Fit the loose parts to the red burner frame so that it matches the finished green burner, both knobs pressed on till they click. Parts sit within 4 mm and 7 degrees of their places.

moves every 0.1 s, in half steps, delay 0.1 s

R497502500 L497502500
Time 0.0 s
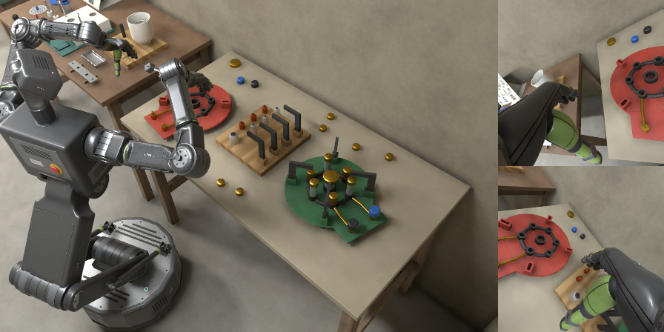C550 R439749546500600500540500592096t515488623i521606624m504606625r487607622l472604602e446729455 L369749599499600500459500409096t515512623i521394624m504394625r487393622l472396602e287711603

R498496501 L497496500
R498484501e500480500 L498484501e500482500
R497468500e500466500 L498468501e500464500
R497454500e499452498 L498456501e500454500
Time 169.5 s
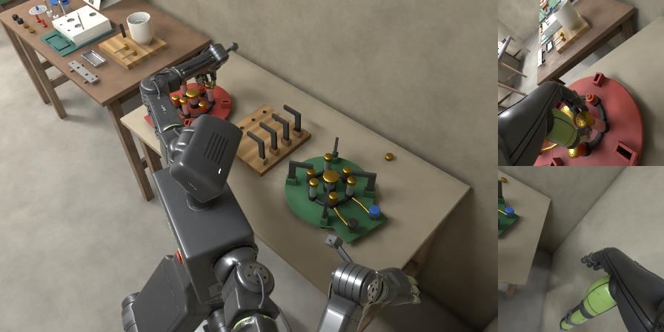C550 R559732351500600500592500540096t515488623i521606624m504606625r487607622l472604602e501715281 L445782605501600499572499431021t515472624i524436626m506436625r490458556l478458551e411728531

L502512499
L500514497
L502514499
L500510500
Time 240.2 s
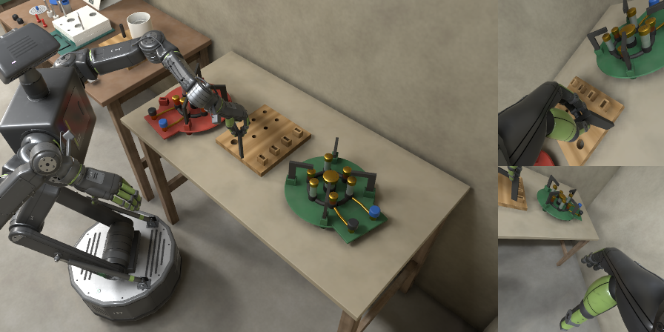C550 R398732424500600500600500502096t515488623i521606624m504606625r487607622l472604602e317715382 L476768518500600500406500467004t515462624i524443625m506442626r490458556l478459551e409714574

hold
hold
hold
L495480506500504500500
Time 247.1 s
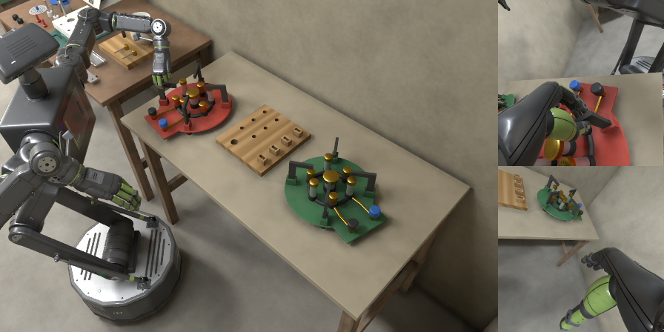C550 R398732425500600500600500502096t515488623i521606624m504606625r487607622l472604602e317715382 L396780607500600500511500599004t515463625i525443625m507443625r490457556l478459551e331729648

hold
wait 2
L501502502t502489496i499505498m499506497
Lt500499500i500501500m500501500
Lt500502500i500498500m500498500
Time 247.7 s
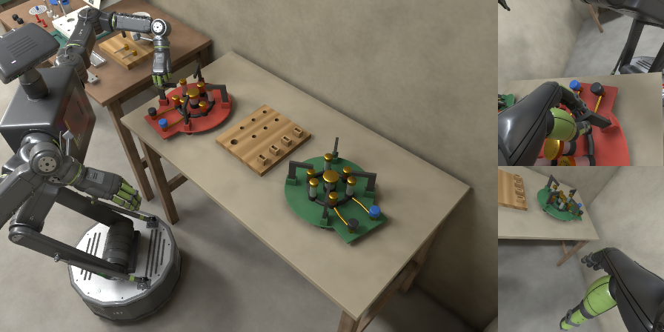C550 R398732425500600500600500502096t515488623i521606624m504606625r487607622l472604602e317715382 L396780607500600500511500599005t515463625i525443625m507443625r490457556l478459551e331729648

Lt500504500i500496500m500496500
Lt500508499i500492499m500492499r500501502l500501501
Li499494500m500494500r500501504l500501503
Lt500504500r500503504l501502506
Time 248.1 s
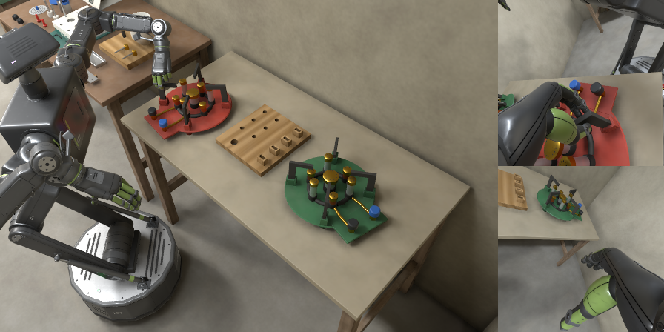C550 R398732425500600500600500502096t515488623i521606624m504606625r487607622l472604602e317715382 L396780607500600500511500599017t515469624i525437625m507436625r490458557l478459551e331729648

Lr500501505
Lm499500500
Lr500500502l500500502
Lr500500502l500500502
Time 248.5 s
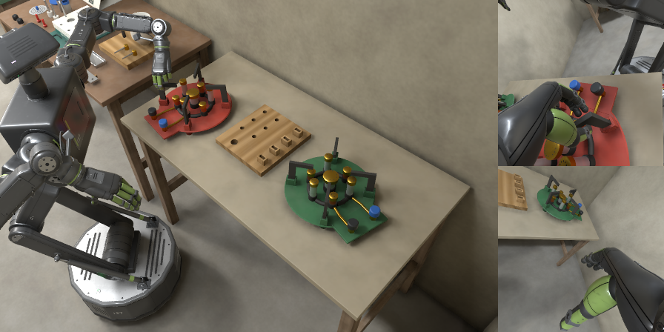C550 R398732425500600500600500502096t515488623i521606624m504606625r487607622l472604602e317715382 L396780607500600500511500599022t515472625i524435625m506435625r490460563l478461557e331729648

Lr500500502
Lr500500502l501500502
Lr500500502
hold
L500490503500496500500t500510500i500490500m500490500r500500501
L497464510500490500500t500519500i500481500m500481500
L492440520500478500500
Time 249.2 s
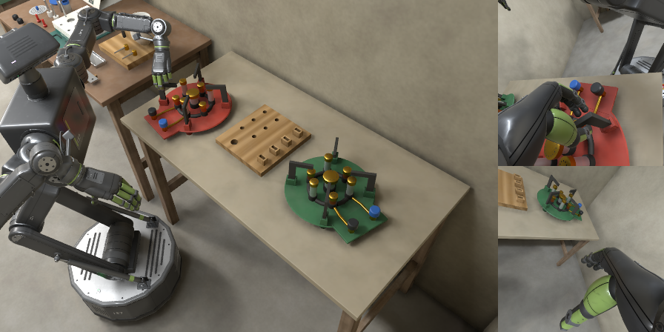C550 R398732425500600500600500502096t515488623i521606624m504606625r487607622l472604602e317715382 L396780607500600500510500600026t515474625i524433626m506432625r490460566l479461560e331729648

L490426534500464500500
L487426548500454500500
L484438558500446500500
L484452560500442500500
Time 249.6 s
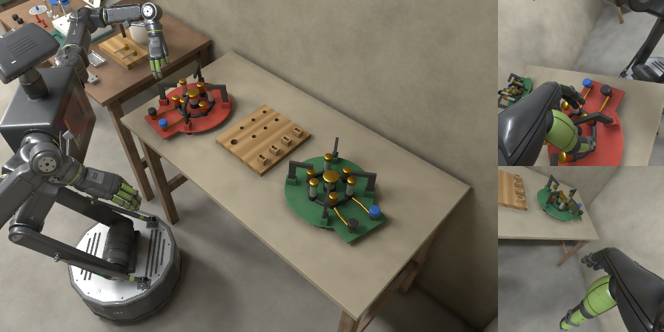C550 R398732425500600500600500502096t515488623i521606624m504606625r487607622l472604602e317715382 L395765614500600500486500599059t515490625i524416625m506416625r490460566l479461560e322728647

L485462562500440500500
L485466562500440500500e448506488
L483470563500440500500e454508486
L483472563500440500500e458506486
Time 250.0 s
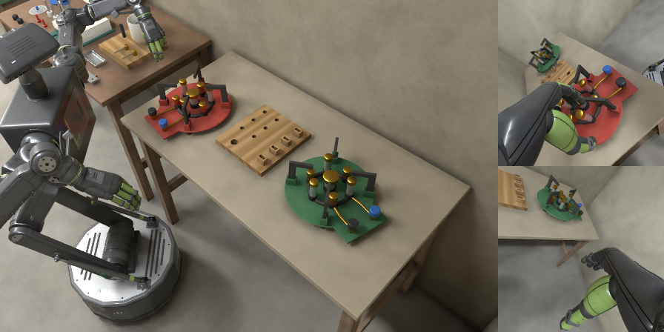C550 R398732425500600500600500502096t515488623i521606624m504606625r487607622l472604602e318715382 L391755628500600500444500583060t515491625i524416625m506416625r490460566l479461560e310729645

L485474562500438500500
L485476562500438500500
L482478562501440502500
L482480562501440502500
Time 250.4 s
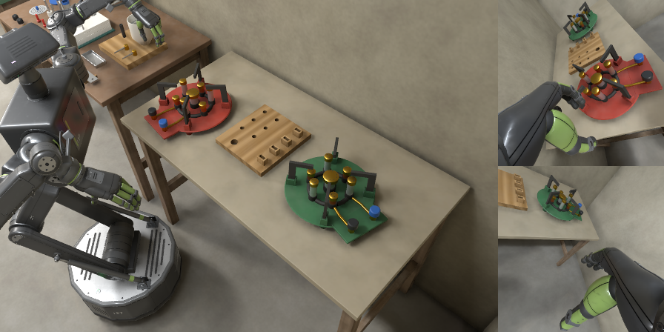C550 R398732425500600500600500502096t515488623i521606624m504606625r487607622l472604602e318715382 L388749641500600500413501550060t515491625i524416625m506416625r490460566l479461560e301729642

L485484562500440500500
L486490559500442500500e477494489
L488498555500446500500e484496492
L490506544500456500500
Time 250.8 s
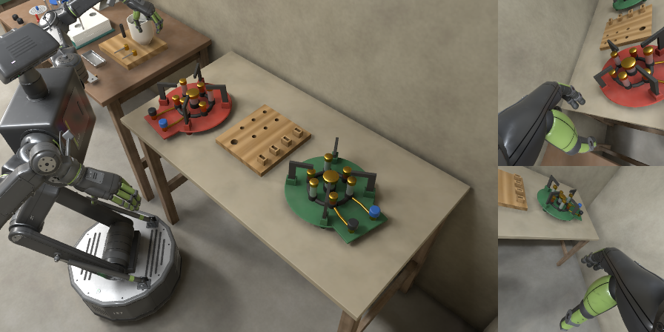C550 R398732425500600500600500502096t515488623i521606624m504606625r487607622l472604602e318715382 L385745655500600500400500507060t515491625i524416625m506416625r490460566l479461560e295727639

L493518532500468500500
L496520518503482500500
L499512508503492500500
hold
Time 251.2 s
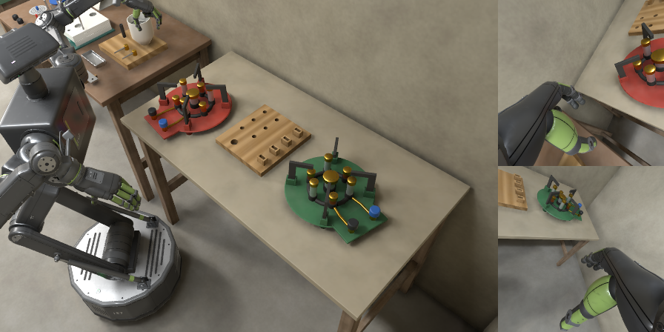C550 R398732425500600500600500502096t515488623i521606624m504606625r487607622l472604602e318715382 L383747662500600500402500482060t515491625i524416625m506416625r490460566l479461560e292726638

hold
hold
hold
hold
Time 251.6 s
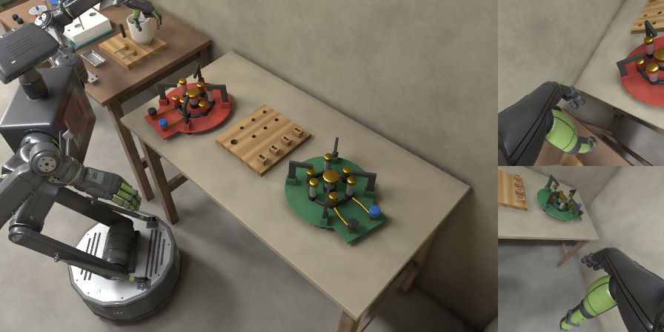C550 R398732425500600500600500502096t515488623i521606624m504606625r487607622l472604602e318715382 L383748663500600500402500481060t515491625i524416625m506416625r490460566l479461560e292726638

hold
hold
hold
hold
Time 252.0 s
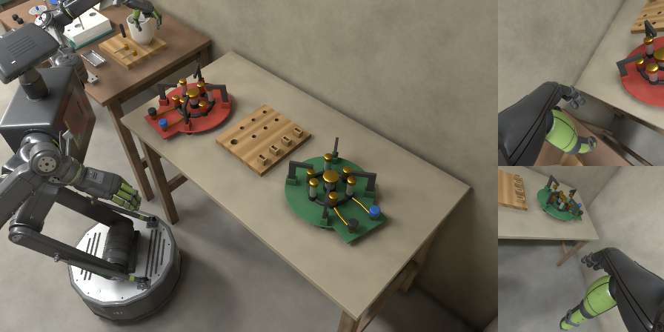C550 R398732425500600500600500502096t515488623i521606624m504606625r487607622l472604602e318715382 L383748663500600500402500481060t515491625i524416625m506416625r490460566l479461560e292726638

done
